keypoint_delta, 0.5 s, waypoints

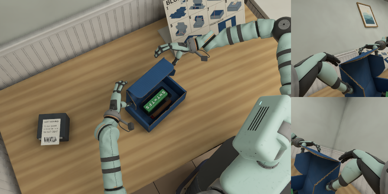R 60 1114 662, -64 61 -45, -76 -59 27, 72, tips 12 -3 104, 18 81 105, 4 81 106. L -92 1114 513, 46 62 63, 26 59 -77, 72, tips 12 4 104, 18 -81 105, 4 -81 106. Base. Camera 1323, -2 91 41, 100 2 0

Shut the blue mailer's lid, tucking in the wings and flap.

R533533479446472509486442498t501501500m500499500 L522534469494472552505442512t501499500m500500500 B500500500
